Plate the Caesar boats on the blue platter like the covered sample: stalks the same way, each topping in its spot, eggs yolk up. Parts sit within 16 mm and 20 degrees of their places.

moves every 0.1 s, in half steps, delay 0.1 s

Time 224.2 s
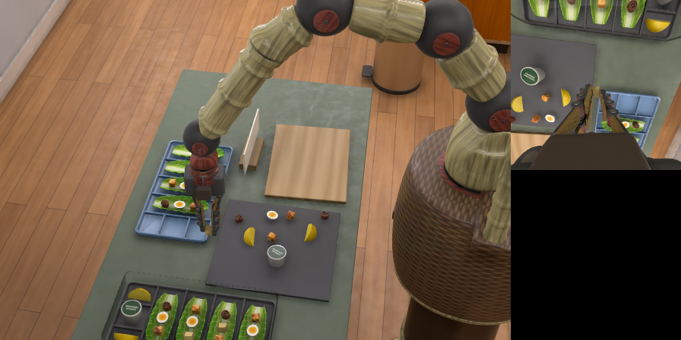C543 R464837566500600500400500503015e529685561

R476496621501508502500
R476496621501508502500
R477496623501508502500
R477496623503510500500
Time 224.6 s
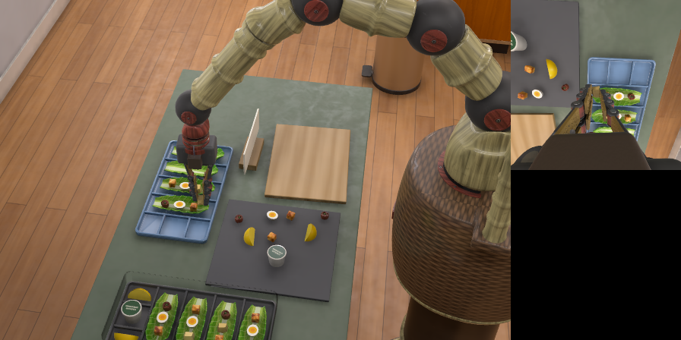C543 R459836587500600499400500509015e528689576

R476496621501510502500
R475500620501510502500
R476514619501508502500
R480530610503508500500
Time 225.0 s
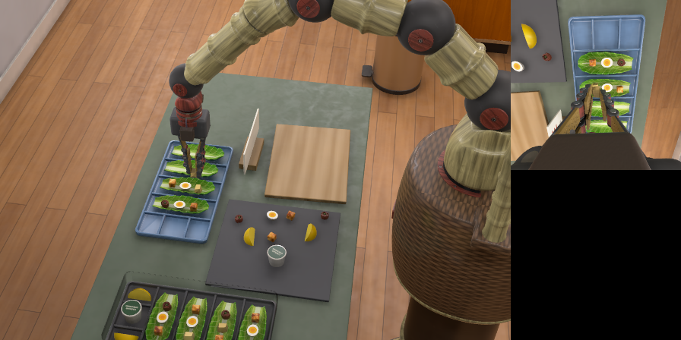C543 R454836613500600500401500515015e527697589

R487544584501506502500
R492548553501504502500
R498544523
R501536504
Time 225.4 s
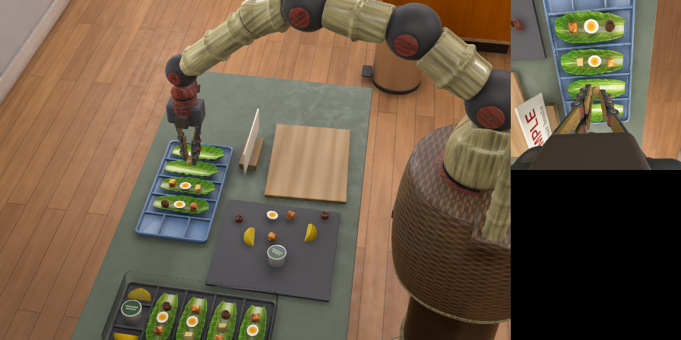C543 R450845634501600499402501521015e525710599

R503524497
R503518497501500502500
R502508499
R503506500
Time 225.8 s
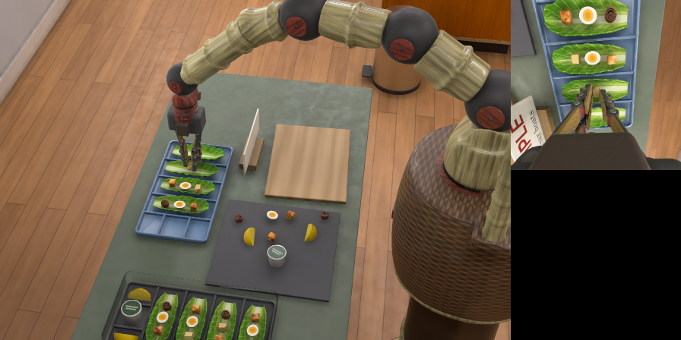C543 R449851635500600500402500521015e524715600

R503500500
hold
hold
hold
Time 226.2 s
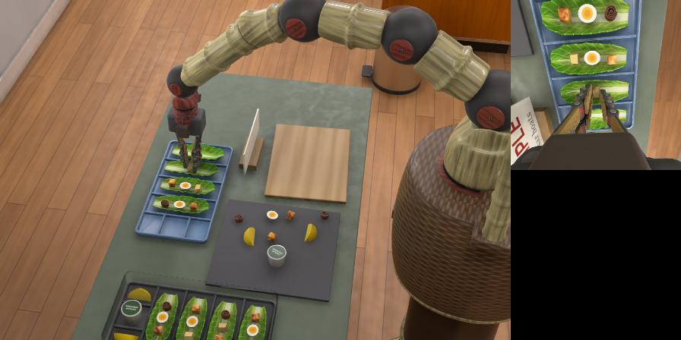C543 R449852635500600500402500521015e524716600

hold
hold
R503496497
hold
hold
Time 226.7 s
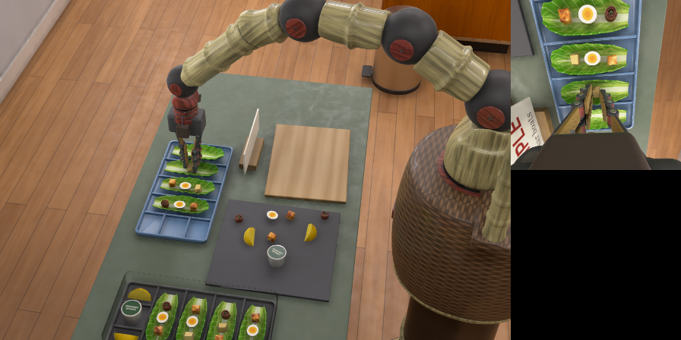C543 R449852634500600500402500521015e524716600

hold
R503496500500500500510
R503496500500500500504
hold
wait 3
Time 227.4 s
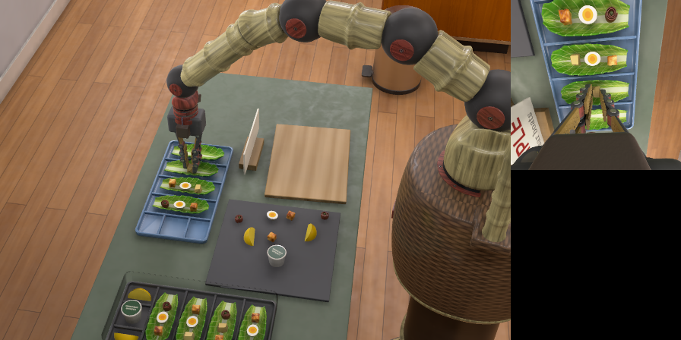C543 R449852634500600500402500521018e524716600

hold
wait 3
R503478500500500500511
R504458499
R511440488500502500500
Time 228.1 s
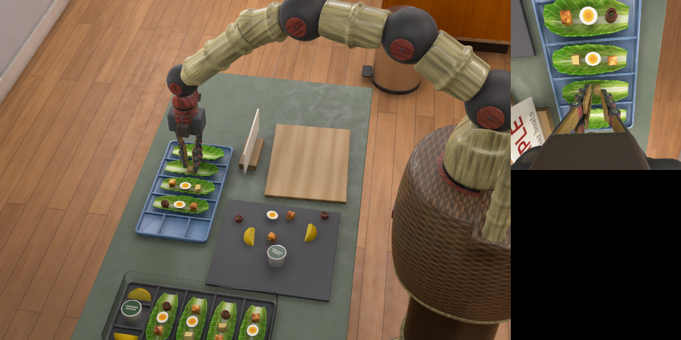C543 R449850634500600500402500521019e524715600

R523438471500504500500
R542450441500506500500
R560468416500508500500
R573486400499510498500
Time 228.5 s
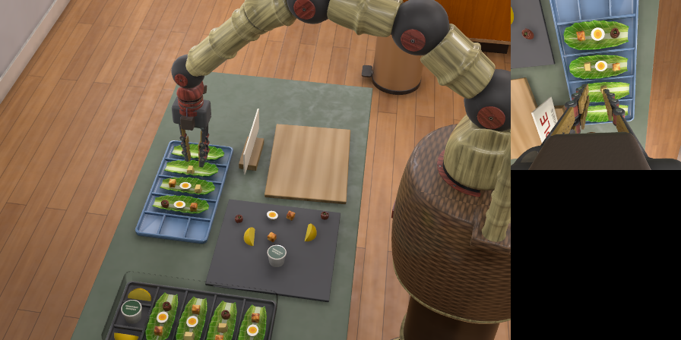C543 R455840626500600501403500524030e527702596

R573492397499510498500
R573496397499510498500
R573498400499510498500
R573498403499510498500
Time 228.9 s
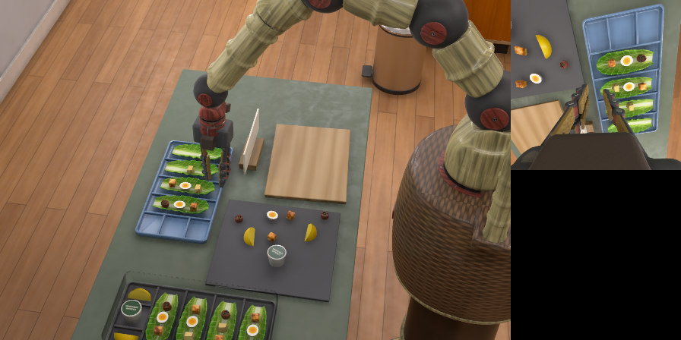C543 R470839605500600501405499531030e532689585

R570500408499510498500
R553512430499508498500
R535526455
R516522482
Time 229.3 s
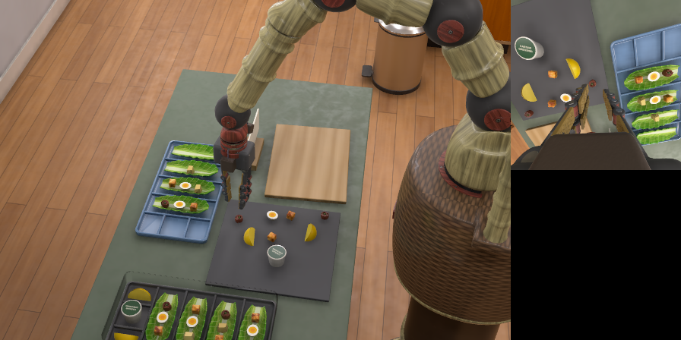C543 R482841588500600501407499537030e536682575

R507510496
R503498503498502501500
R504496502
hold
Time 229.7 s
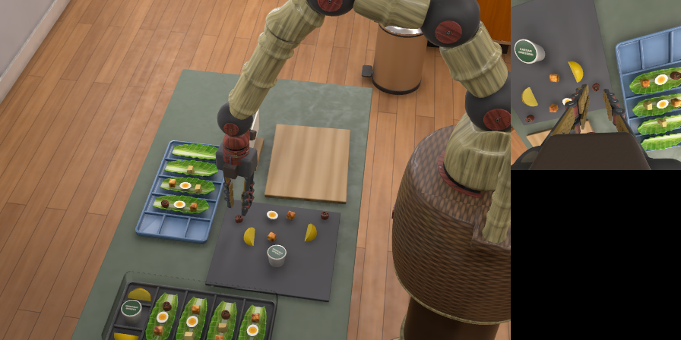C543 R483844587500600500407500537030e535684574

R503498500
R500512503500496500500
R499526506
R501536504
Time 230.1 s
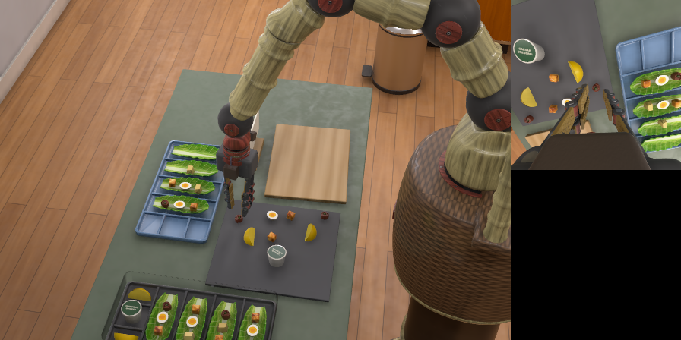C543 R483845587500600500407500537030e534685575

R503536503
R503528500
R503518500
R503508500
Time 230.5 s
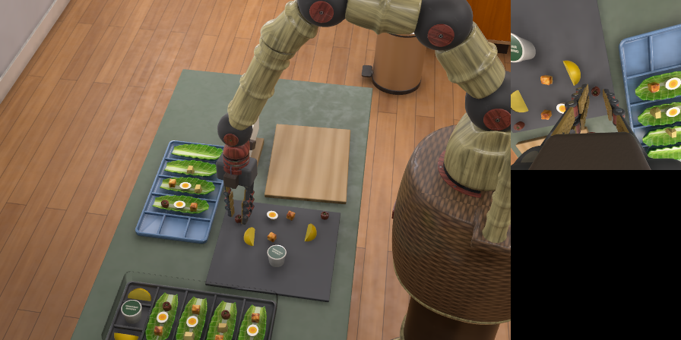C543 R482853587501600500407500536030e531691576

R504504502
R503500500500498500500
hold
R503498500
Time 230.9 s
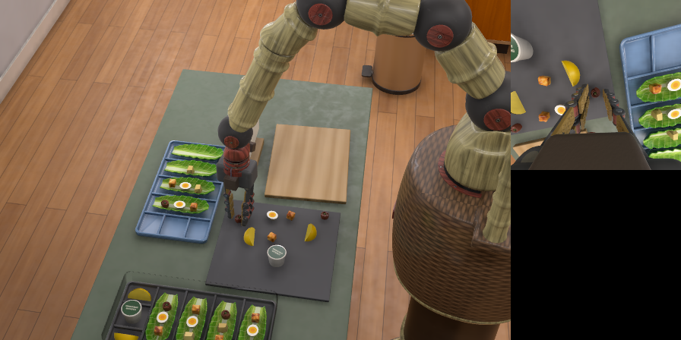C543 R482854587500600500406500535030e531692576

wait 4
R503496503
hold
hold
hold
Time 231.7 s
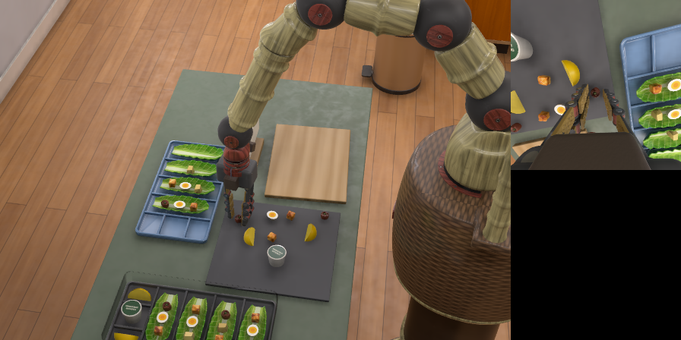C543 R482854587500600500406500535030e531692576

R503496500500500500490
hold
hold
hold
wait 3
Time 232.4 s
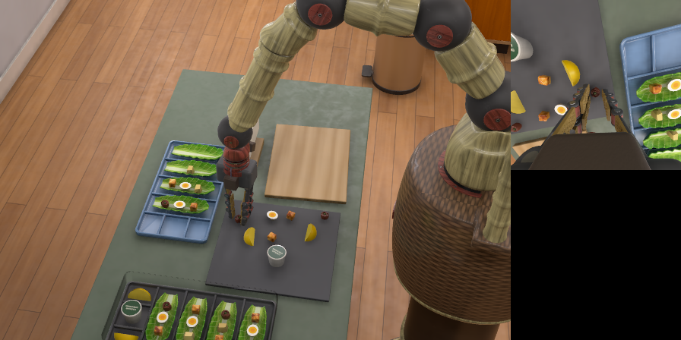C543 R482854587501600500406500535022e531692576

hold
hold
hold
R503478500
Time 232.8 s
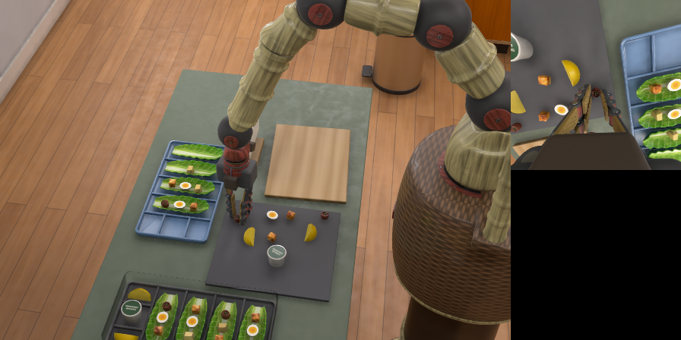C543 R482854587501600500406500535020e531692576

R501460502500502500500
R497440505501510502500
R492436512500520500500
R484444524500540500500
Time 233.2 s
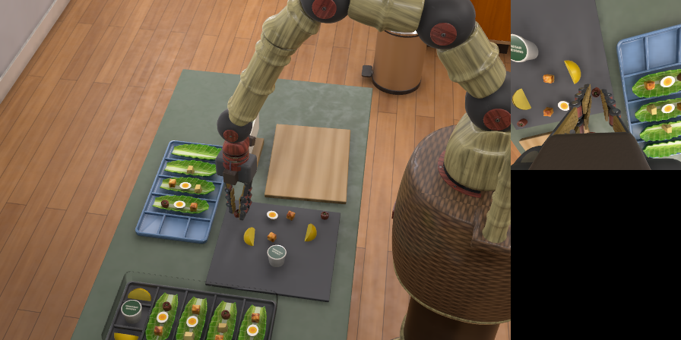C543 R482848588500600501407500538020e533687575

R474458535500558500500
R468478540500568500500
R465490542500572500500
R466498541500574500500
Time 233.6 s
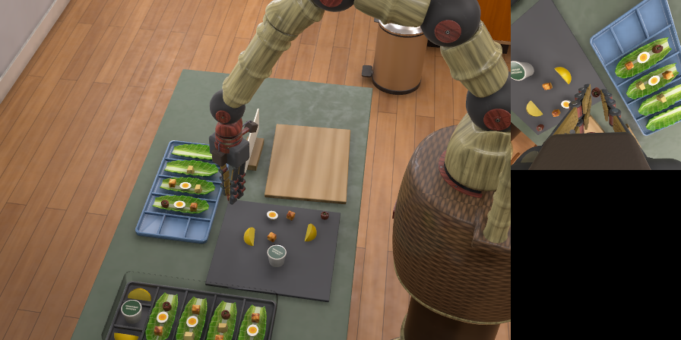C543 R477839593500600501427500568020e535683578

R466496541500572500500
R469496541500572500500
R469496541501572502500
R466496541501574502500
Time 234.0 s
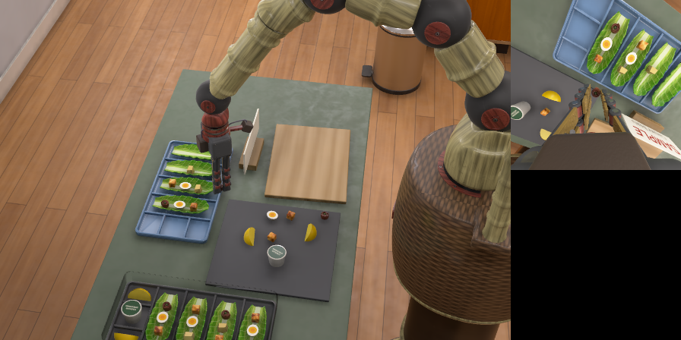C543 R470839602501600500470500595020e532688582

R465496542501574502500
R468498542501572502500
R468496540501572502500
R466496541501572502500
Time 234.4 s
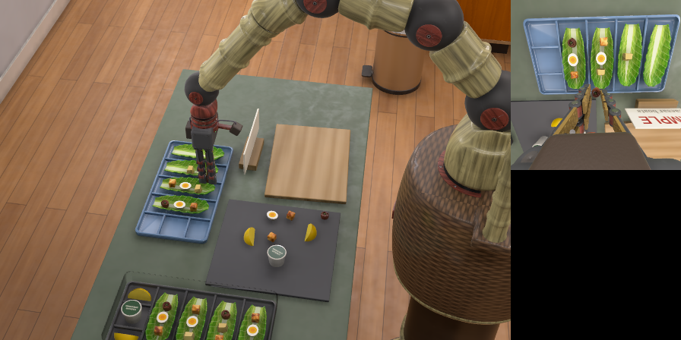C543 R462839610501600500522499598020e530693586

R469496541500574500500
R468496542500574500500
R466496541501572502500
R466496541501572502500
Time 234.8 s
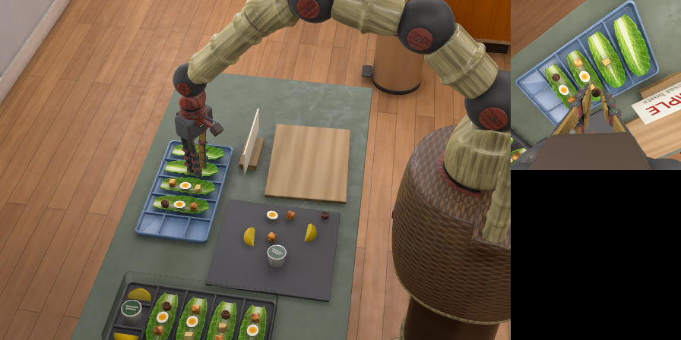C543 R455839619501600500568499574020e527699591

R469498541501572502500
R468496542501572502500
R468498540501572502500
R468502540501572502500
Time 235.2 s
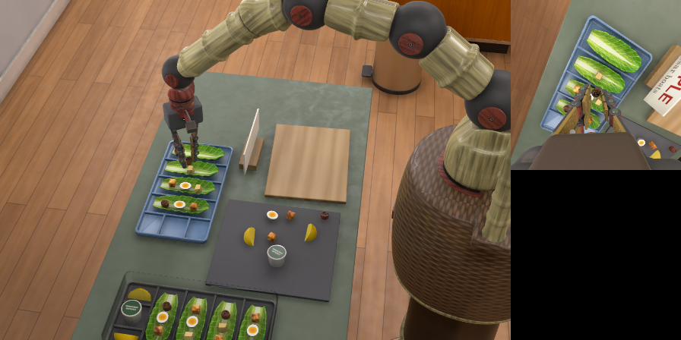C543 R448839627501600500595499531020e525706595

R471512537501566502500
R479528528500550503500
R488542517500532503500
R498544507501516502500
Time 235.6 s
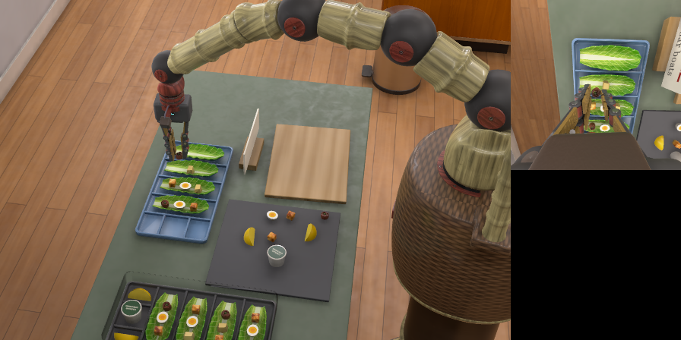C543 R441842634501600500599499486020e522715598

R501536502
R502524499
R503516500
R503508500
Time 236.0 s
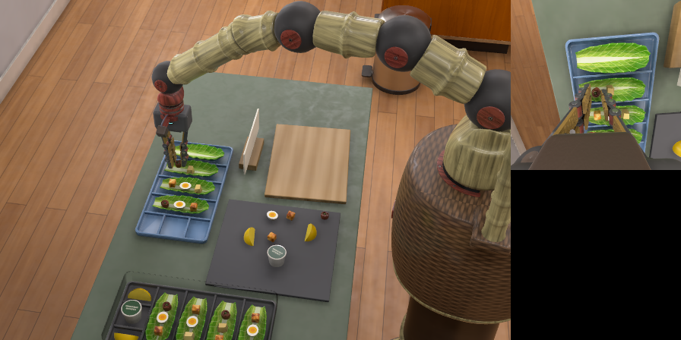C543 R440851635501600501598500479020e521723599

hold
hold
R503496500
hold
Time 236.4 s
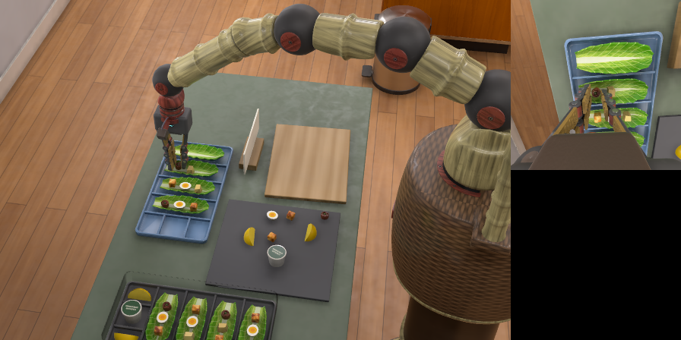C543 R440852636500600501598500479020e521724599

hold
hold
R504496499500500500504
hold
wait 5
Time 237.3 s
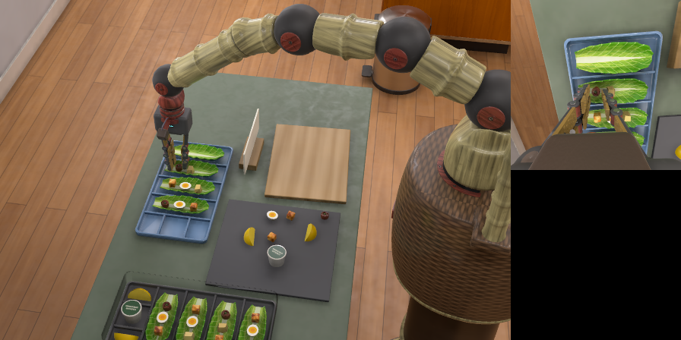C543 R440852635500600501598500479024e521724599

hold
R503478500498500501503
R504458499
R512438490500502500500
R528438474
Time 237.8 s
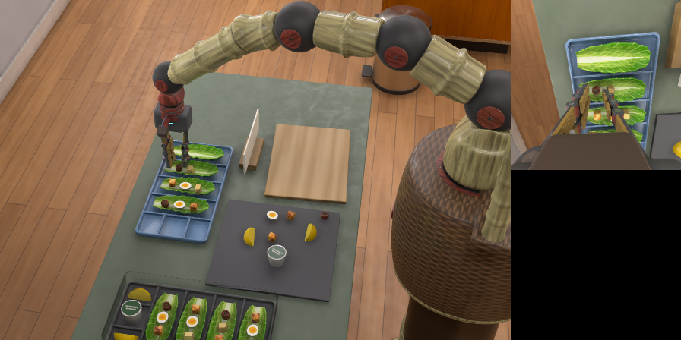C543 R440849635500600500598500479027e522721599

R548450452500506500500
R567468434500510500500
R583486421499512498500
R584492417499510498500
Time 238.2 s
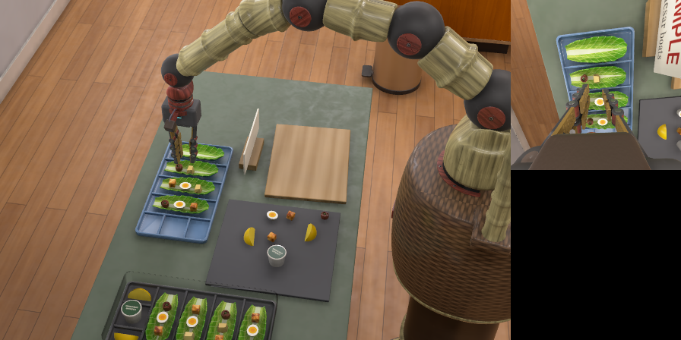C543 R449840627499600501597501475027e526704594

R584498417499510498500
R584498417499512498500
R586498418499512498500
R586496418499512498500
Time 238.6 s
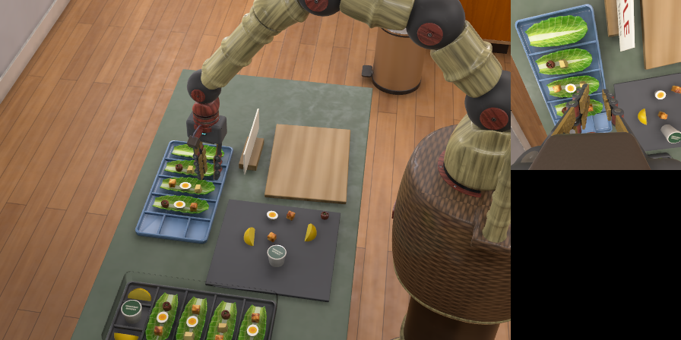C543 R466839609499600501595501468027e532690586

R586496418499510498500
R584496417499510498500
R584496417499512498500
R584496417499512498500
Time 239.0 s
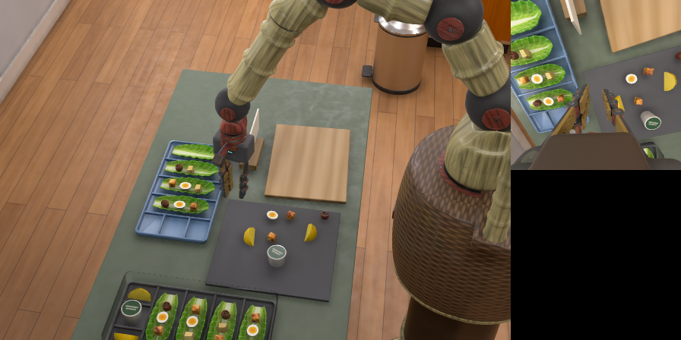C543 R483839592499600501592501461027e538681577

R583498421499512498500
R578500428499510498500
R559514446499508498500
R539526465
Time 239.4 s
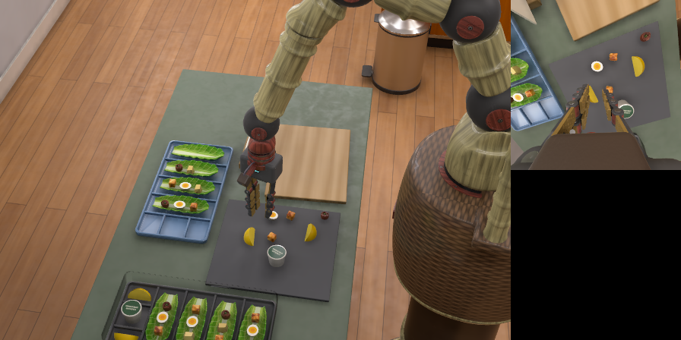C543 R499839575500600501588501453027e543675568

R518522485
R507508496
hold
hold
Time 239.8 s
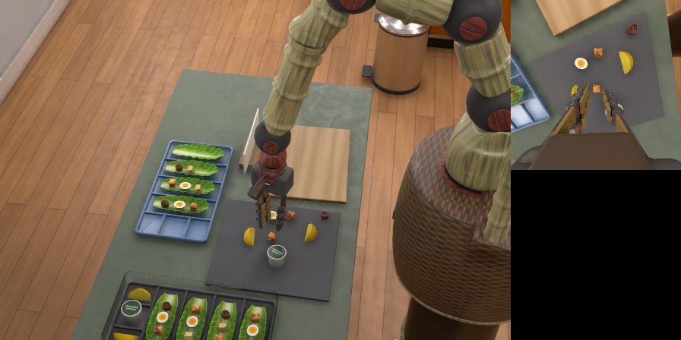C543 R503844571500600501587500452027e542677565

R502508499500508500500
R499522496500514500500
R500534497
R500532500
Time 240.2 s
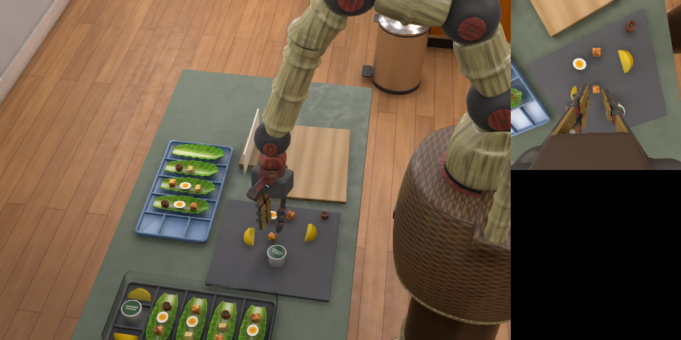C543 R504845570501600501586500448027e541679565

R504526502
R504518502
R503510500
R501504502
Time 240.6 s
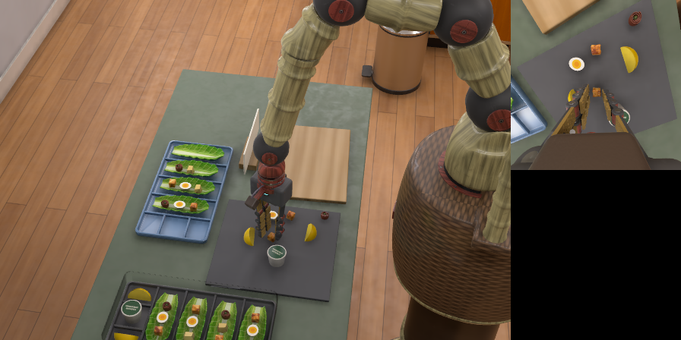C543 R503852570501600500584500446027e538684565

R501500502
hold
hold
hold
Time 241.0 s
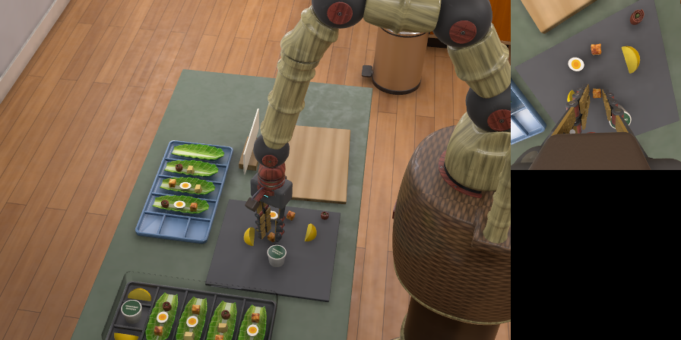C543 R503853570501600500584500446027e537685566

R503496500500500500489
hold
hold
hold
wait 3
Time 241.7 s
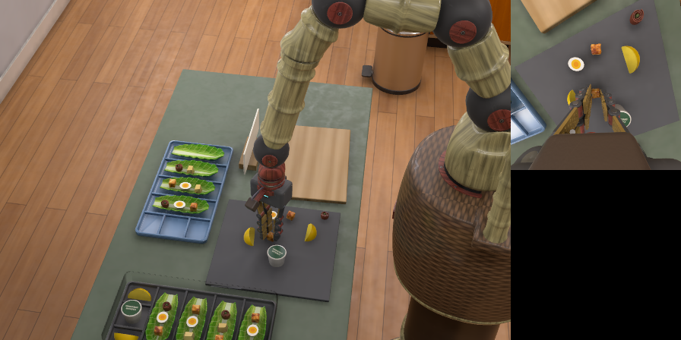C543 R503853570501600500584500446018e537685565

hold
R503488500500500500497
R503474500
R501458502
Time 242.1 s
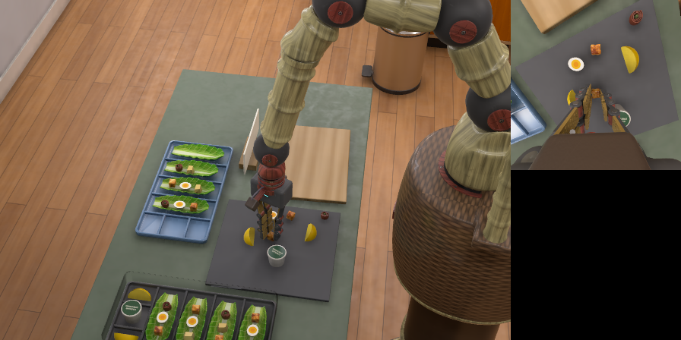C543 R503852570501600501584500446018e537685565

R501446502
R498444507
R490450519500498500500
R474464540500494500500
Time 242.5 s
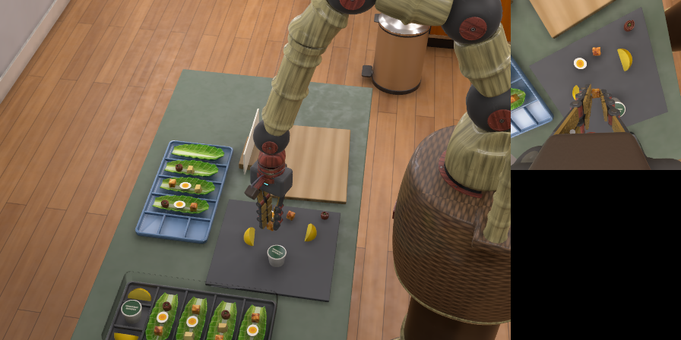C543 R503842571500600501584500446018e542677565

R454482564500488500500
R440494584500486500500
R433498592500486500500
R433498592500484500500
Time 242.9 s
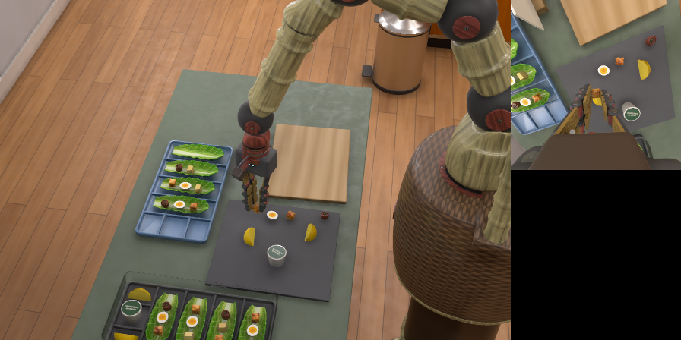C543 R493839584500600500588500453018e542677572

R435496591500484500500
R436496592501484502500
R435496593501484502500
R435496593501484502500
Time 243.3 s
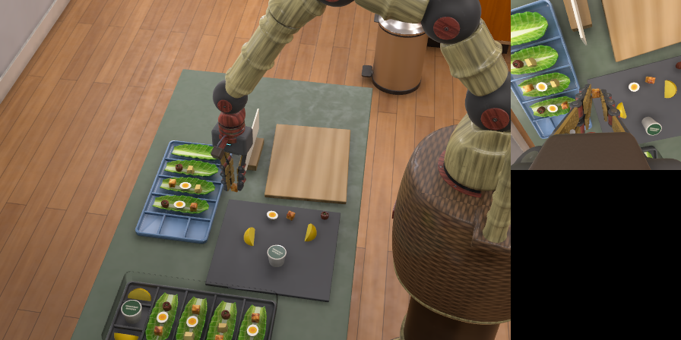C543 R478839603501600500593499464018e537684582

R433496592501486502500
R435500591501486502500
R436506589501484502500
R448520575501486502500
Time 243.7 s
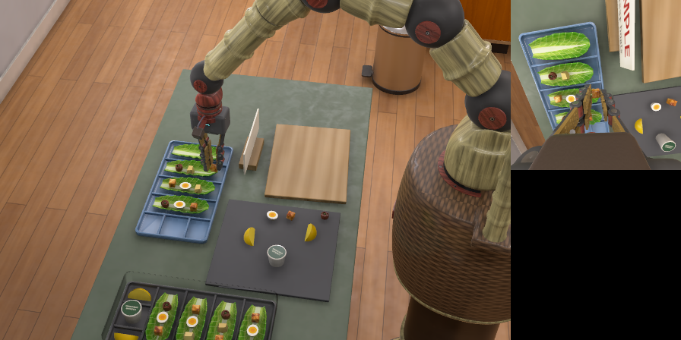C543 R464839622501600500596499474018e532693592

R464536553501492502500
R483544527501496502500
R496540511
R503528500
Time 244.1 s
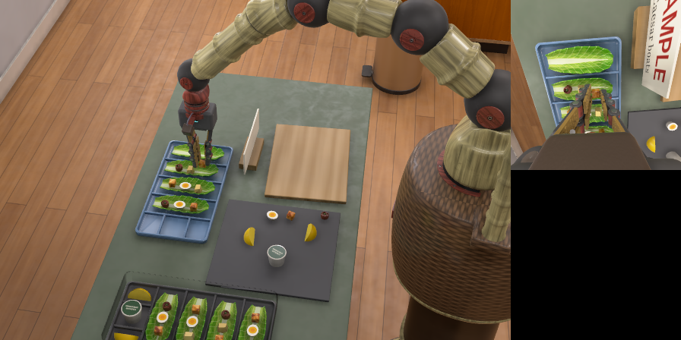C543 R457847632502600500598498479018e528706598

R503520497
R503512497
R503508500
R501502502500500503500
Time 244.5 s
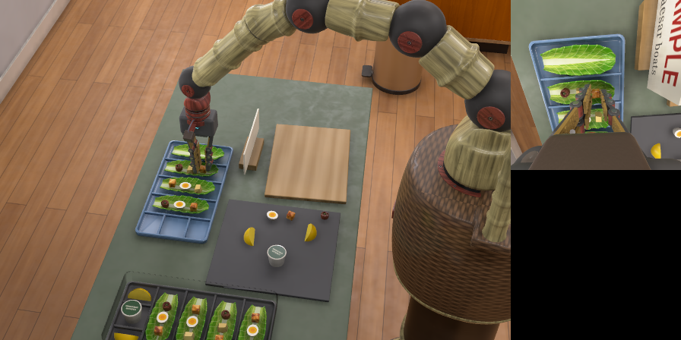C543 R458852632501600500598499479018e527710599

hold
hold
hold
hold
hold
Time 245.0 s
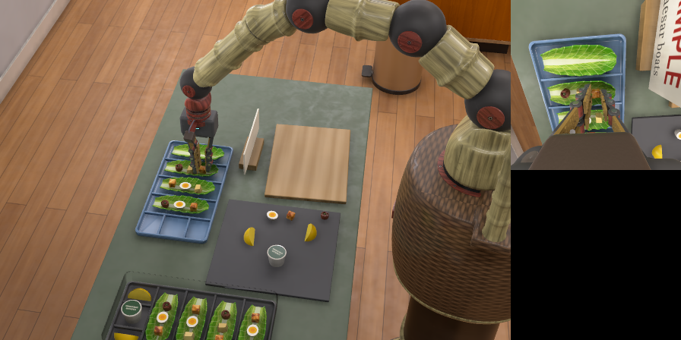C543 R457852632500600500598500479018e527710599

R502496499500500500504
hold
R503496500
hold
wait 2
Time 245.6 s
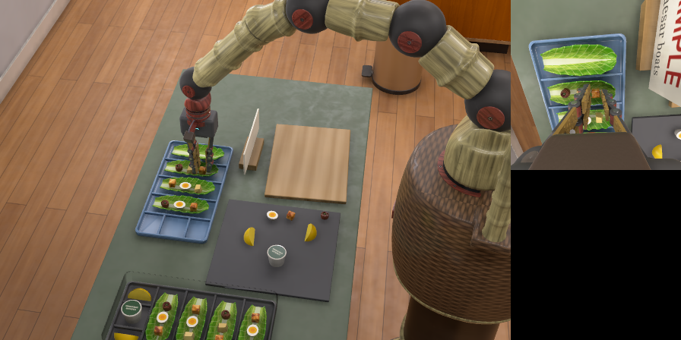C543 R457852632500600500598500479022e527710599

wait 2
R503478500500500500517
R504458499
R512440490500504500500
R528438477500508500500
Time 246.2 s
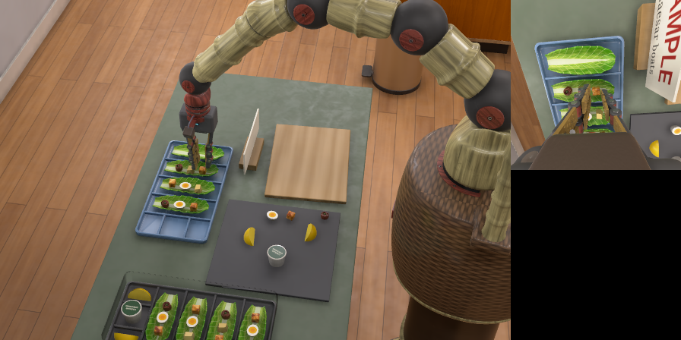C543 R457847632500600500598500479022e528707599

R549450456500516500500
R568470438500524500500
R581488425499530498500
R582494424499530498500
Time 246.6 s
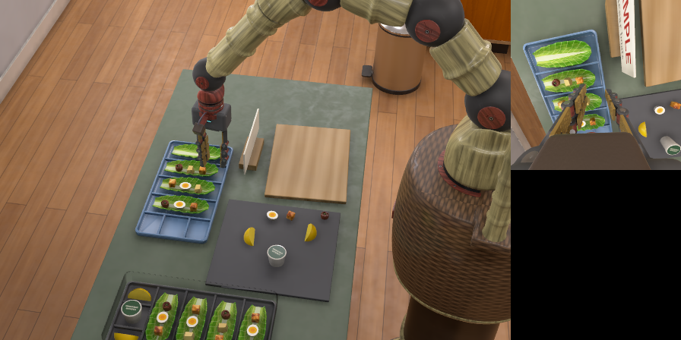C543 R468839622499600501594501466039e533693594

R585498424499530498500
R585498424499530498500
R585496424499530498500
R585496424499530498500
